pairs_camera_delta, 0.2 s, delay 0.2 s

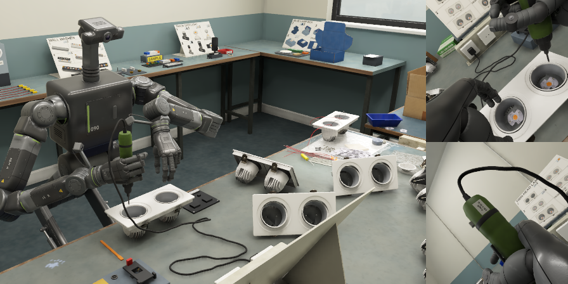R -202 44 1332, 86 -32 39, 41 0 -91, 6, tips 19 23 124, 20 43 115, 6 45 79, -10 40 76, -24 40 70. L -170 107 1481, -8 94 33, -50 -32 80, 57, tips 15 -10 125, 23 -82 125, 6 -83 125, -10 -40 66, -21 -39 60. Base. Camera 1572, 1 -93 -37

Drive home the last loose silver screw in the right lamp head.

R: position x=+1 y=+0 z=-1 rotation rx=-0.3 ry=-0.2 rz=+0.4 grip=+7 thumb thumb_x=-3 thumb_y=-5 thumb_z=+2 index index_x=-3 index_y=+17 index_z=+7 middle middle_x=+0 middle_y=-1 middle_z=-5 ring ring_x=+0 ring_y=+0 ring_z=-10 little little_x=+3 little_y=-1 little_z=-11 | L: position x=+0 y=+0 z=+0 grip=+1 thumb thumb_x=+0 thumb_y=+0 thumb_z=+0 index index_x=+0 index_y=+0 index_z=+0 middle middle_x=+0 middle_y=+0 middle_z=+0 ring ring_x=+0 ring_y=+0 ring_z=+0 little little_x=+0 little_y=+0 little_z=+0 | base forward=+0 left=+0 turn_left=+0.0
